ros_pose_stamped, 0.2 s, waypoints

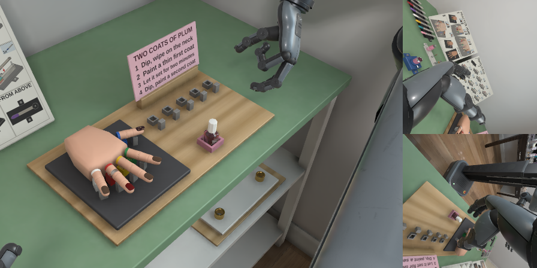R 384 -444 173, 65 38 -66, -75 49 -45, 69, tips 17 4 124, 27 90 125, 6 90 124, -13 40 66. L 441 168 267, 48 -86 15, -86 -43 28, 96, tips 17 13 122, 29 -106 123, 6 -107 125, -18 -107 121. Base. Camera 133 280 702, 31 -65 -69, -87 -49 8
right_pose: {position: {x: 0.3842, y: -0.4439, z: 0.1731}, orientation: {x: -0.506, y: 0.758, z: -0.025, w: 0.411}}
right_gripper: {position: 0.0695}
right_thumb: {thumb_x: 0.0172, thumb_y: 0.0038, thumb_z: 0.1238}
right_index: {index_x: 0.0275, index_y: 0.0896, index_z: 0.1247}
right_middle: {middle_x: 0.0056, middle_y: 0.0900, middle_z: 0.1241}
right_ring: {ring_x: -0.0131, ring_y: 0.0403, ring_z: 0.0664}
left_pose: {position: {x: 0.4414, y: 0.1680, z: 0.2668}, orientation: {x: 0.605, y: -0.248, z: 0.592, w: 0.472}}
left_gripper: {position: 0.0960}
left_thumb: {thumb_x: 0.0168, thumb_y: 0.0126, thumb_z: 0.1220}
left_index: {index_x: 0.0291, index_y: -0.1060, index_z: 0.1235}
left_middle: {middle_x: 0.0056, middle_y: -0.1069, middle_z: 0.1246}
left_ring: {ring_x: -0.0180, ring_y: -0.1070, ring_z: 0.1210}
base: {forward: 0.0000, left: 0.0000, turn_left: 0.000}

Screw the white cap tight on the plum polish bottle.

finished: true
